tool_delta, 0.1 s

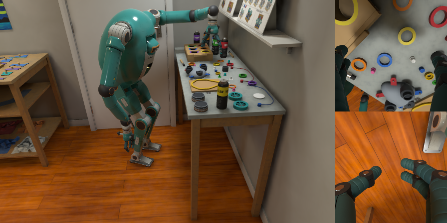R -324 1107 1362, -1 100 -1, 31 1 95, 30, tips 0 -24 145, 12 23 147, -12 23 147. L 290 484 1695, 0 100 0, 73 -1 -69, 126, tips 0 75 145, 12 -74 147, -12 -74 147. Base. Camera 1435, -2 51 86, 100 4 0

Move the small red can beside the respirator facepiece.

R501500500500500500499t500500500i500500500m500500500 L514490512500501483500 B500500500
